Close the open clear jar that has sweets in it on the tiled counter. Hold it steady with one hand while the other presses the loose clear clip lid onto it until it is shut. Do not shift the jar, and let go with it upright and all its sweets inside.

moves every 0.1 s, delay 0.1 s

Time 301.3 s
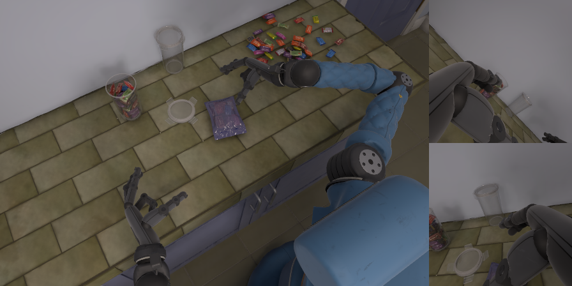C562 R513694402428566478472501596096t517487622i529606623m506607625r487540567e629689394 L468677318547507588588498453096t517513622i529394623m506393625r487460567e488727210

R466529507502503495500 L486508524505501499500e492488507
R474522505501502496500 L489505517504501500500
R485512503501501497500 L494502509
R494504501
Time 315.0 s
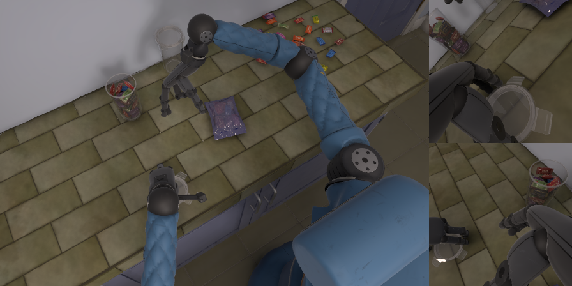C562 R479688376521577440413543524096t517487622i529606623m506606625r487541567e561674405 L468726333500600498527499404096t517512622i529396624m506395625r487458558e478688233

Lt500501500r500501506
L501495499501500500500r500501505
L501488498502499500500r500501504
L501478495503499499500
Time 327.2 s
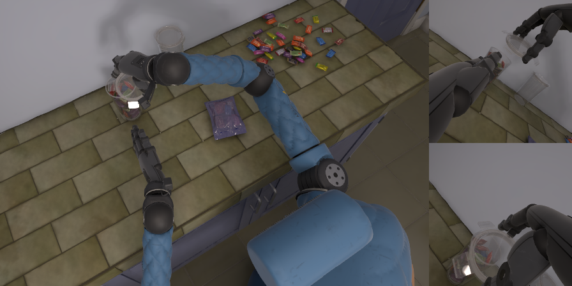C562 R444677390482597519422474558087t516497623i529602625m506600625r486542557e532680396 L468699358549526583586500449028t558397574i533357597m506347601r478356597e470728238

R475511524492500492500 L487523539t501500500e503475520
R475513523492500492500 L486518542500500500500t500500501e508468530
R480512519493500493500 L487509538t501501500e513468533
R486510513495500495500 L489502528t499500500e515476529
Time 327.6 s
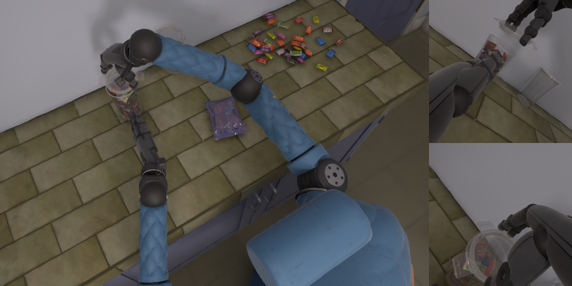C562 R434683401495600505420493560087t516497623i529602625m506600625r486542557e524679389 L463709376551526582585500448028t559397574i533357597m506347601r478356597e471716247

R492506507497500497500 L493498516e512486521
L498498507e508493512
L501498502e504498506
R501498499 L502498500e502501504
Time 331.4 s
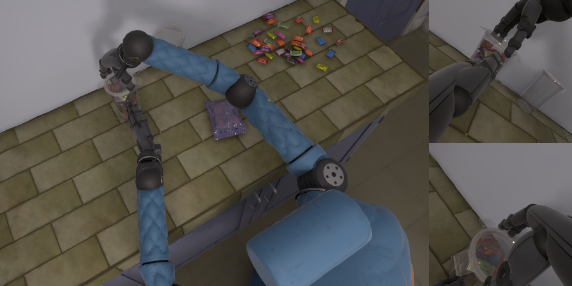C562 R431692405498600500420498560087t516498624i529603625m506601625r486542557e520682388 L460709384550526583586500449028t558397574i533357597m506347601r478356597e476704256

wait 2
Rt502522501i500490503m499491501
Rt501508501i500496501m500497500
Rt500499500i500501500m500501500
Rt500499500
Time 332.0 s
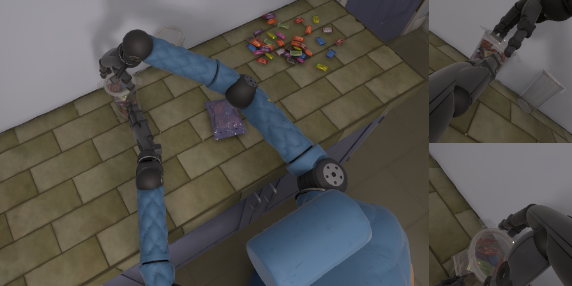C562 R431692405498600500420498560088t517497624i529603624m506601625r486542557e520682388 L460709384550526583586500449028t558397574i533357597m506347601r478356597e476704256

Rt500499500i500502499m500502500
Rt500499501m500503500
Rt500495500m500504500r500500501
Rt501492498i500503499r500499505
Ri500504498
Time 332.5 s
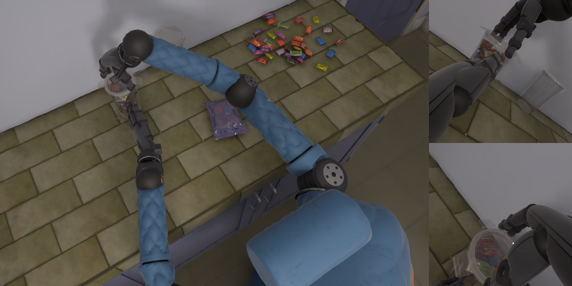C562 R431692405498600500420498560095t516493623i529603624m506605625r486542557e520682388 L460709384550526583586500449028t558397574i533357597m506347601r478356597e476704256

Rt500497499i500505498r500499505
Rm500501499r500499505
hold
Ri500503499r500499503
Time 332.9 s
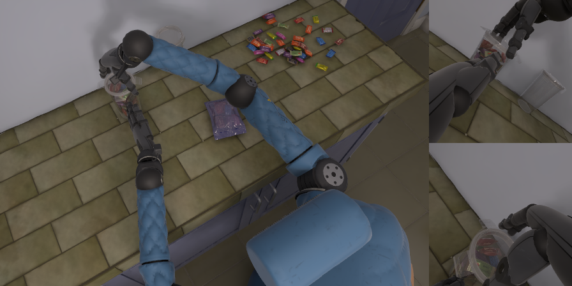C562 R431692405498600500420498560096t517487622i529604624m506606625r487541563e520682388 L460709384550526583586500449028t558397574i533357597m506347601r478356597e476704256

Ri500502499
R502497498r500500501
R502488498503500502500
R502478498504498505500
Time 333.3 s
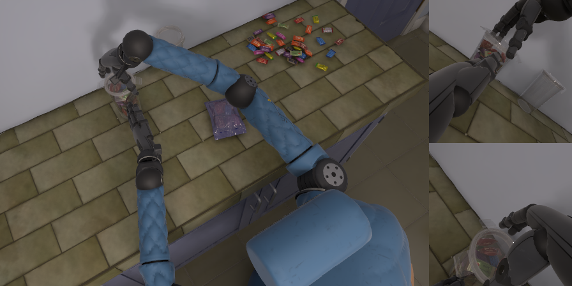C562 R431692405498600500420498560096t517487622i529606623m506607624r487540567e520682388 L460709384550526583586500449028t558397574i533357597m506347601r478356597e476704256

R502482498503481503500
R502492499503463500500
R502499500503460499500
R501499499502466499500
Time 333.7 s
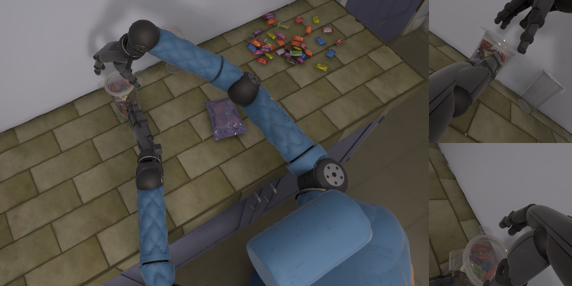C562 R431686405494600504406493535096t517487622i529607623m506607624r487540567e522681389 L460709384550526583586500449028t558397574i533357597m506347601r478356597e476704256

R501498497502470499500
R501502497504475498500
R501510497507487496500
R501516497508497495500
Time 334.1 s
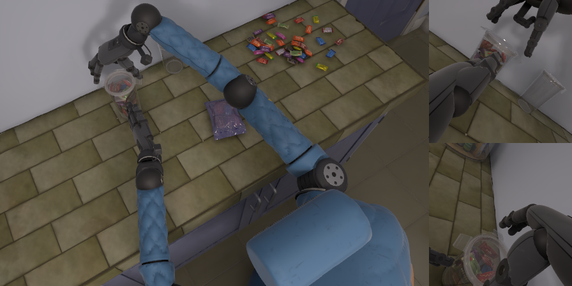C562 R431687405494600504400494493096t517487622i529607623m506607624r487540567e519679385 L460709384550526583586500449028t558397574i533357597m506347601r478356597e476704256

R502516499
R502512499
R502509499i500499501
R502501499i500498501
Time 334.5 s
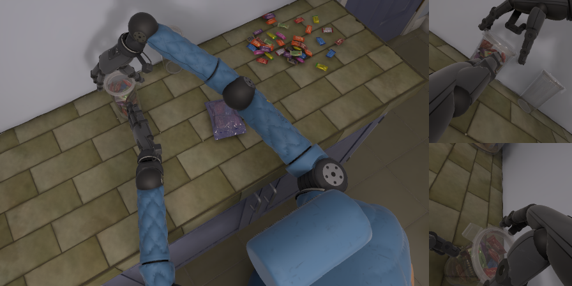C562 R431694405498599512401500486096t517487622i529608623m506607624r487540567e519683387 L460709384550526583586500449028t558397574i533357597m506347601r478356597e476704256

R502490498
R502482498499500501500i500497501
R502478498495500503500
R502481499493505505500
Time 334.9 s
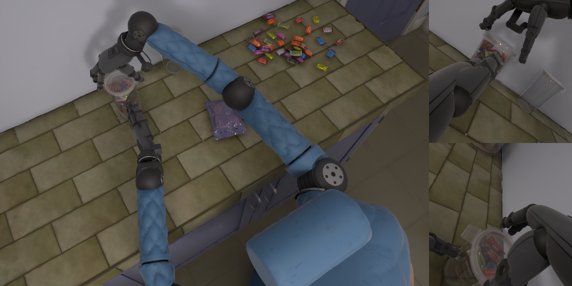C562 R431691405498599511401499486096t517487622i529606623m506607624r487540567e518681385 L460709384550526583586500449028t558397574i533357597m506347601r478356597e476704256

R502490499495519504500i500501500e509502510
R502497499497530503500e510510515
R502499498497535502500
R501498498497542502500
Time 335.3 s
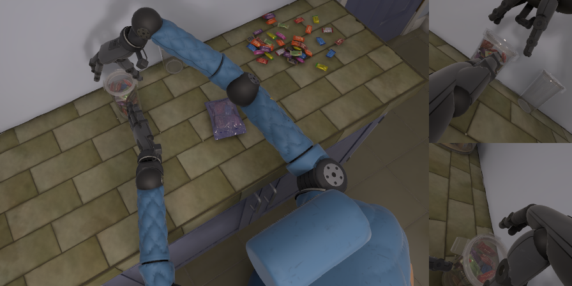C562 R431686405494600504401493512096t517487622i529606623m506607624r487540567e522681389 L460709384550526583586500449028t558397574i533357597m506347601r478356597e476704256

R501497498497547502500
R501498498497549502500
R501499498497548502500
R501498498497541502500
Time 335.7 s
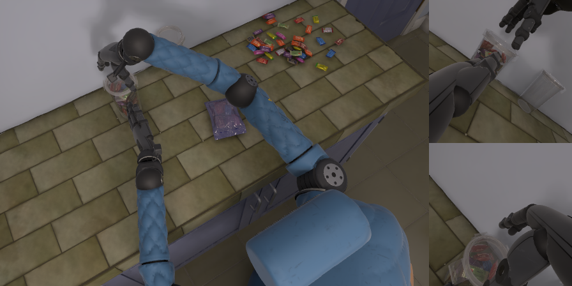C562 R431686405494600504431493572096t517487622i529606623m506607624r487540567e519680386 L460709384550526583586500449028t558397574i533357597m506347601r478356597e476704256

R501498498498534501500
R501500498498530501500
R502507498496519504500
R504515499495507507500
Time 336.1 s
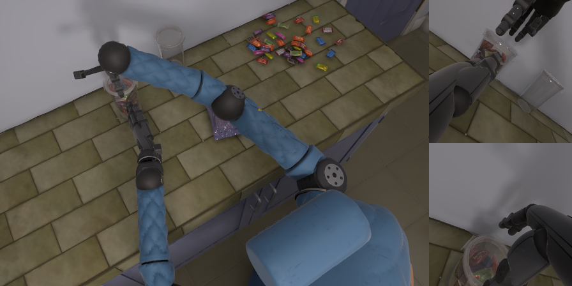C562 R431686405493600504475495597096t517487622i529606623m506607624r487540567e510675371 L460709384550526583586500448028t558397574i533357597m506347601r478356597e476704256

R504518502496501505500
R502514499
R501508496e499505502
R501505498e500502500
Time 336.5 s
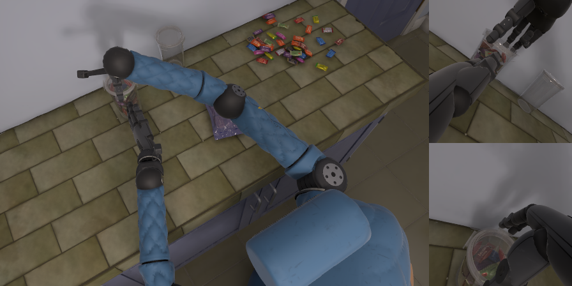C562 R431693405486599499486499599096t517486622i529606623m506608624r487540567e512681378 L460709384550526583586500449028t558397574i533357597m506347601r478356597e476704256

R502495499
R501486498
R500479497502500497500 L503498497
R501478498505500493500
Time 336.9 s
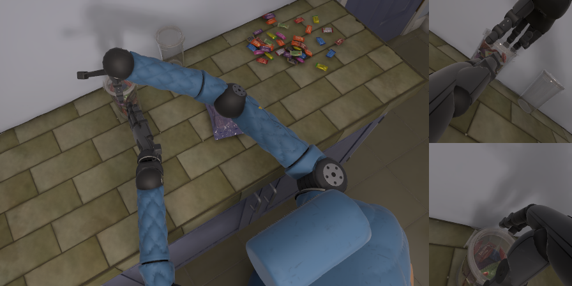C562 R431692405487599499486499599096t517487622i529607623m506607624r487540567e512679378 L459709384550526583586500449028t558397574i533357597m506347601r478356597e476704256

R502486497505500495500
R502494498
hold
hold
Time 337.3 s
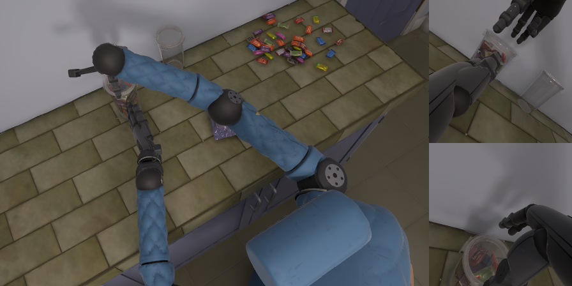C562 R431686405493600504486495599096t517487622i529606623m506607624r487540567e509674369 L460709384550526583586500449028t558397574i533357597m506347601r478356597e476704256

hold
hold
R503499498
hold
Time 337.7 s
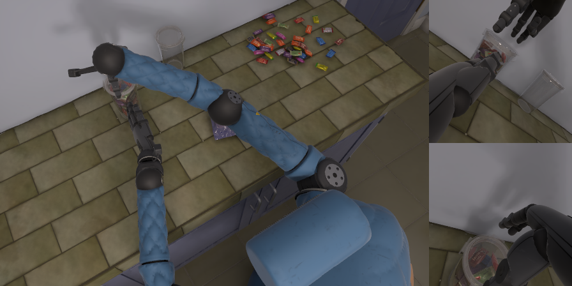C562 R431686405493600504486495599096t517487622i529606623m506607624r487540567e509674369 L460709384550526583586500449028t558397574i533357597m506347601r478356597e476704256

R503499498
hold
hold
R507494493503500503500 L504497494
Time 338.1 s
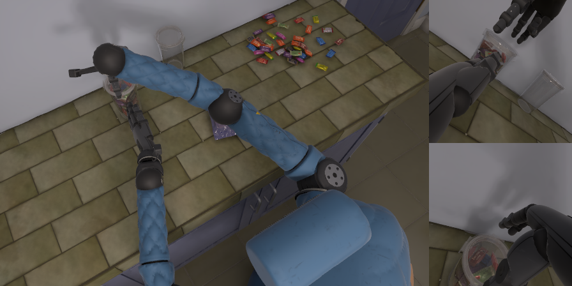C562 R431686405493600504486495599096t517487622i529606623m506607624r487540567e509674369 L460709384550526583586500449028t558397574i533357597m506347601r478356597e476704256

R513489488506500506500 L505497491
R517487486507500507500 L506496489
R520488482508500508500 L507494484
R523490479509500510500 L509493480
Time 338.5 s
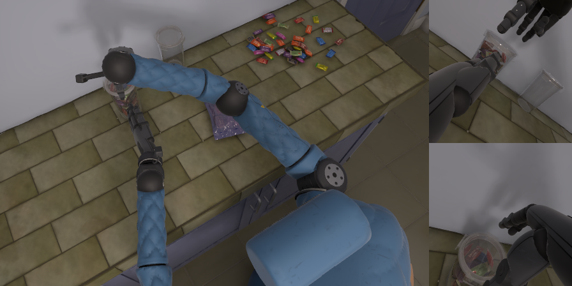C562 R435683401486598511487487598096t517487622i529606623m506607624r487540567e514677379 L460708381550526583586500449028t558397574i533357597m506347601r478356597e474701253

R524490477509500511500e519499520 L510493480
R526488474511500512500 L512491476
R532486469513500514500 L514484466
R535488467513500515500e535465507 L516478460
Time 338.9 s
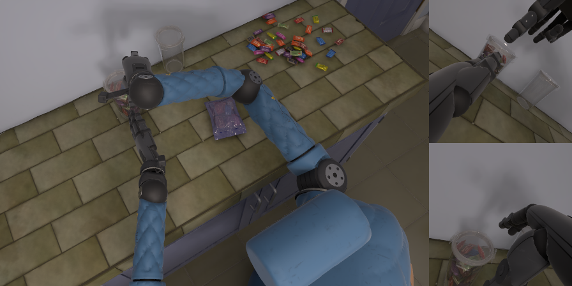C562 R444679392470591527490469595096t517487622i529606623m506607624r487540567e524677389 L463705373549526583586500449028t558397574i533357597m506347601r478356597e469701243

R531490472511500513500e529465499 L517474459
R523493480508500509500e517476495 L516474462500501501500
R510497491e508489497 L512480470
R503498497501500500500 L509485479
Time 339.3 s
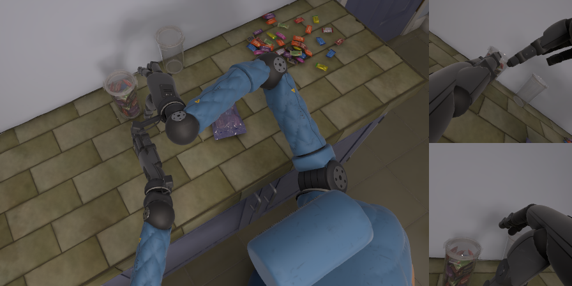C562 R456675381453578541498452588096t517487622i529606623m506607624r487540567e537664390 L469695356549526584586500450028t558397574i533357597m506347601r478356597e464700227

L506493490
hold
L502498499
hold
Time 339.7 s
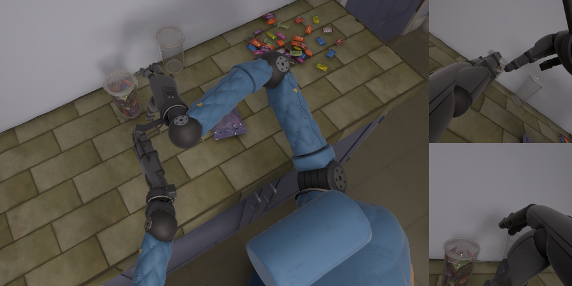C562 R457675380453577542498451587096t517487622i529606623m506607624r487540567e538662390 L472692350549526583586500449028t558397574i533357597m506347601r478356597e463698223

R501498499
hold
R501498500 L500499500
R500497500 L499499500
hold
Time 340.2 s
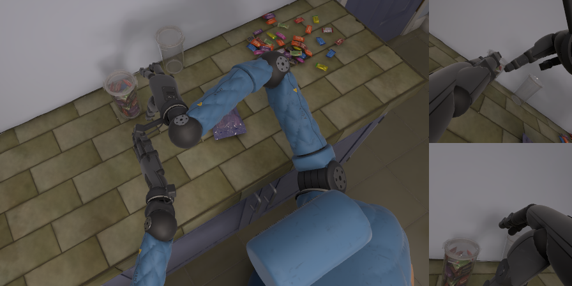C562 R457675380453578542498451587096t517487622i529606623m506607624r487540567e538662390 L471691350549526583586501449028t558397574i533357597m506347601r478356597e463698223

R501498499
hold
hold
hold
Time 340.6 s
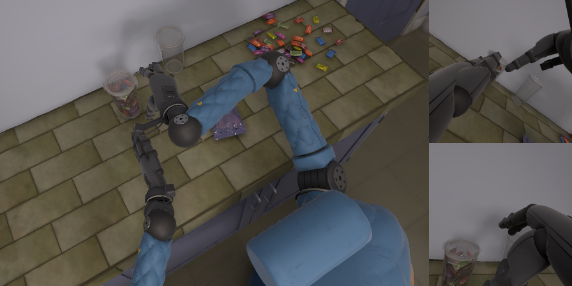C562 R457674381453578542498451587096t517487622i529606623m506607624r487540567e538662390 L471691351549526583586500449028t558397574i533357597m506347601r478356597e463698223

hold
hold
hold
hold
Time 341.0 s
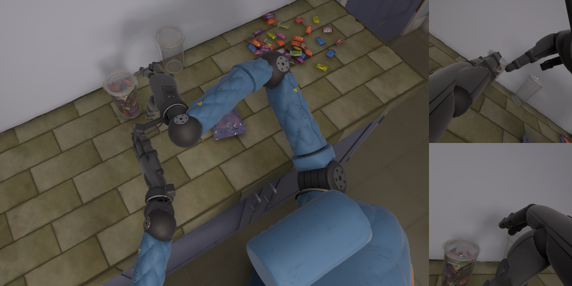C562 R457674381453578542498451587096t517487622i529606623m506607624r487540567e538662390 L471691351549526583586500449028t558397574i533357597m506347601r478356597e463698223

done
